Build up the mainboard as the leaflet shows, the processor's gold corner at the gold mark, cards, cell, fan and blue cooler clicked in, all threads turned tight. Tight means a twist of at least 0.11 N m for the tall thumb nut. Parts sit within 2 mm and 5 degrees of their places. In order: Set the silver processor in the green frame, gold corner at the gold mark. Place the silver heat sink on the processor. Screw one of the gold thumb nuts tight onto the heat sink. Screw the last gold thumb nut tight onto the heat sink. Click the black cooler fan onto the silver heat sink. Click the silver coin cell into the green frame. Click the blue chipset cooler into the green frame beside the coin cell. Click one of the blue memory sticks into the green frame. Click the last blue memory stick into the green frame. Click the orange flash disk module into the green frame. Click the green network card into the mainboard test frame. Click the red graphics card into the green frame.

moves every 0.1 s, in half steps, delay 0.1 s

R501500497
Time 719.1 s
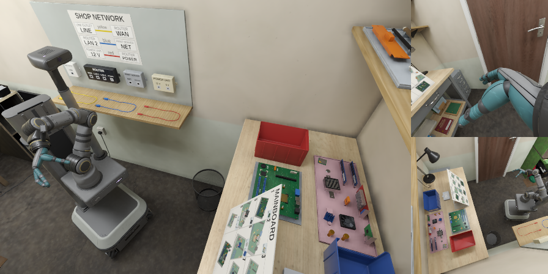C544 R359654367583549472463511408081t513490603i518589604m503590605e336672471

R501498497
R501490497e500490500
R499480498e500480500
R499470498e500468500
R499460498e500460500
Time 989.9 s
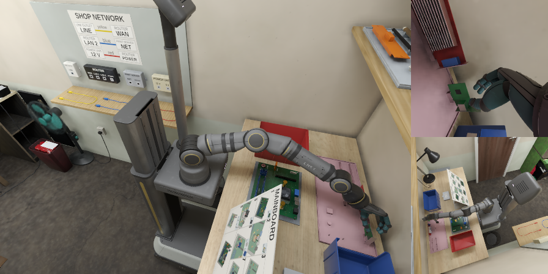C544 R643690326510584447596478483020t513523604i520556606m506555605e545640390

R500508500
R500518500498502500500
R500524500
R500522500
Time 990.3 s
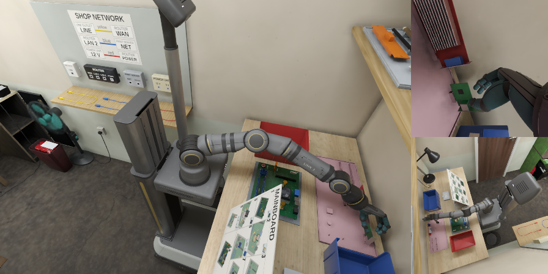C544 R643692326510584446596478483020t513523604i520556606m506555605e545640391

R498518499
R498516499
R498514499
R500510498
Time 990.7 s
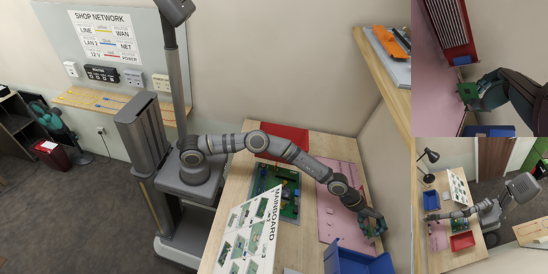C544 R643695326510583446596478482020t513523604i520556606m506555605e546642391

hold
hold
hold
Rt500505500i500494500m500495500
hold
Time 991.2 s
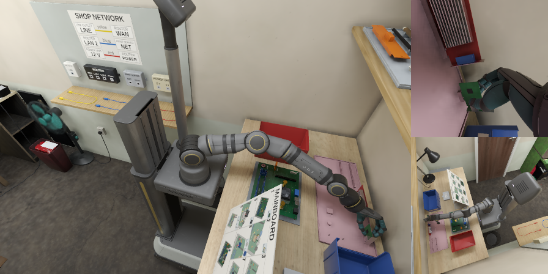C544 R643696326510583446596478482019t513523604i520555606m506555605e546643391

Ri500494500m500495500
Rt500504500i500494500m500495500
Rt500504500i500494500m500495500
Rt500504500i500493499m500495500
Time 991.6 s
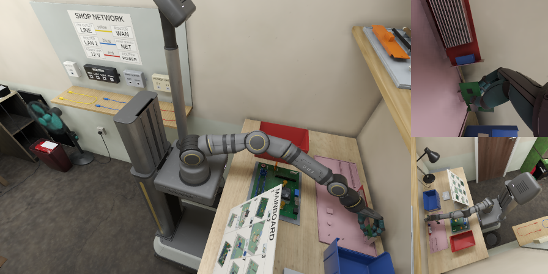C544 R643696326510583446596478482006t513529604i520548606m506548605e546643391

Rt500504500m500494500
Rt500504500i500498500
R498490500500498500500t500501500m500499500
R498474500500494500500t502517493i497490496m499492495
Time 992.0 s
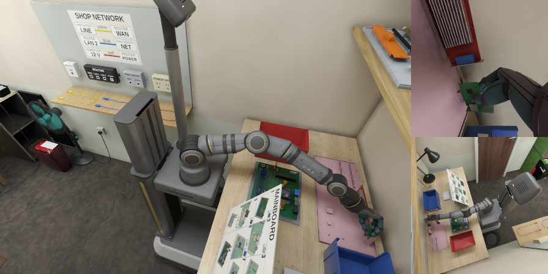C544 R643696326510583446596478483000t513532605i520544606m506544606e546643391

R496452499502486500500t504532481i495481490m498484489
R491430504502474500500t507540471i493477486m497480485
R480420517502462500500
R467414541500456500500t507538472i493477486m498479485
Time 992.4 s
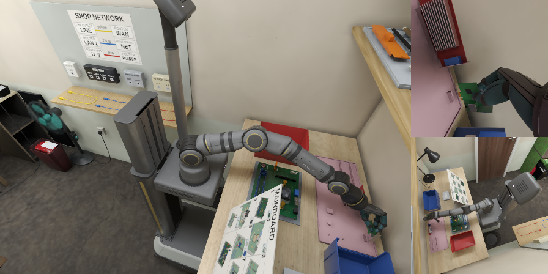C544 R642687327515584448597478493000t513535603i520543605m505543605e543635388

R455422567500456500500
R443438586500456500500
R437458596500456500500
R432472599500456502500
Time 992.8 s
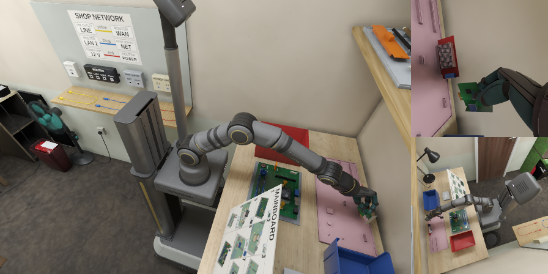C544 R634674339530583454595477520000t513535603i520542605m505543605e528615379

R433484601502456501500
R431490602502454501500
R430494600502454501500
R430498600502456501500
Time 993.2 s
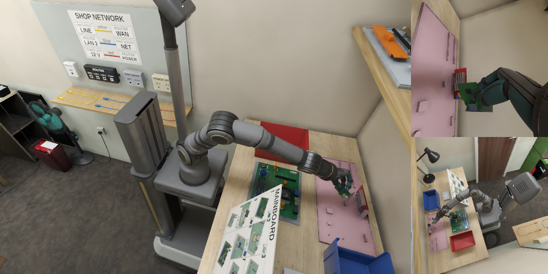C544 R622671359541583463586478547000t513535603i520542605m505543605e511606371

R432504599502456501500
R432508599502456500500
R433512595502456500500
R434518593502456501500
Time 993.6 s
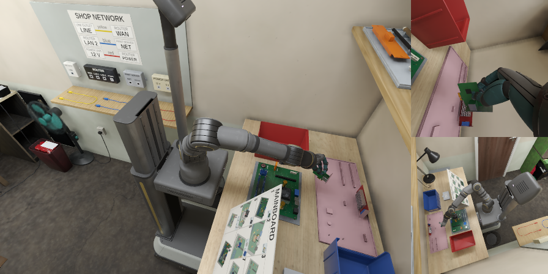C544 R609672378550583476569478569000t513535603i520542605m505543605e499606363

R441526585502456501500
R450536572502456501500e491534455
R462546555502456501500
R476552535502456501500
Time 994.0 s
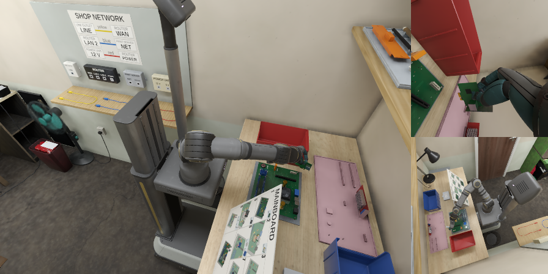C544 R599677393555583491548478585000t513535603i520542605m505543605e494610355

R486548518502458501500
R493540506502464501500
R498530500500474502500
R500522498500486502500
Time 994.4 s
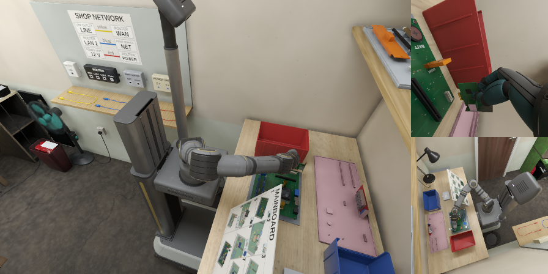C544 R596684397555583504527478594000t513535603i520542605m505543605e497620346

R500514498
R500508498
R500506500500500500500
hold
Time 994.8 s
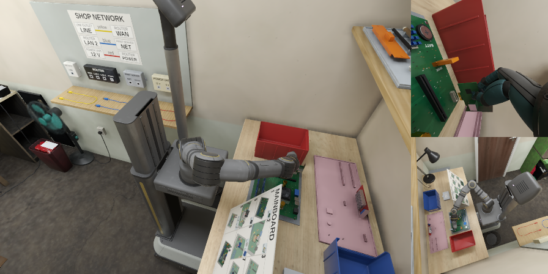C544 R596688397554584508521478595000t513535603i520542605m505543605e499623345

R500502500
Rt506537473i492476486
hold
R501500498
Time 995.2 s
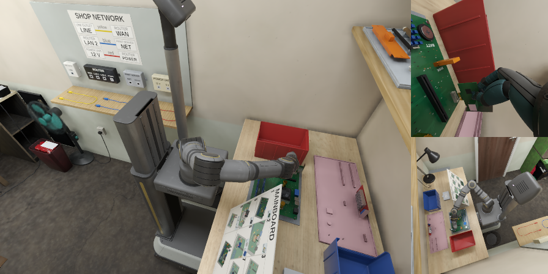C544 R596688397554584508521478595000t513535603i520542605m505543605e500624344

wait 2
R500500500
hold
R500502500500502500500
R500506502498506500500
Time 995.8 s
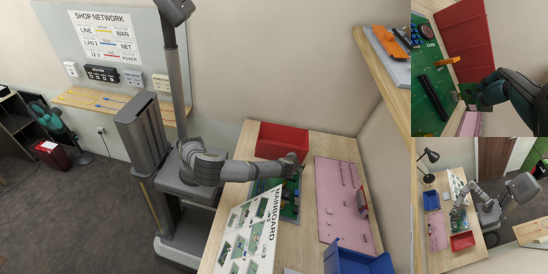C544 R596689397554584508521478595000t513535603i520542606m505543605e500624344

R500508502498508500500
R500510502
R500510500
R500510500
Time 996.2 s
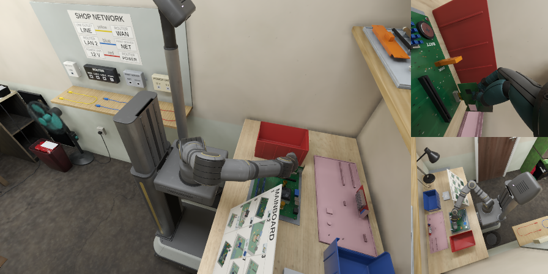C544 R597690397554584505524479595000t513535603i520542606m505543605e500623345

R500510500
R500508500
R500506500
hold
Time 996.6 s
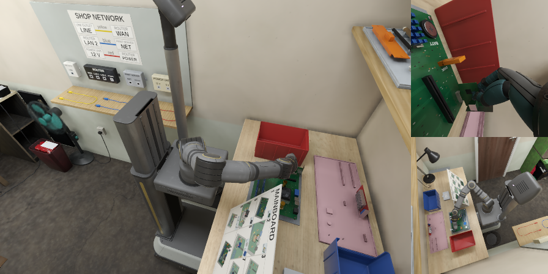C544 R596692398554584505524478595000t512535603i520542605m505543605e500624344

hold
R502508500
R502514500
R502518500
R502524500
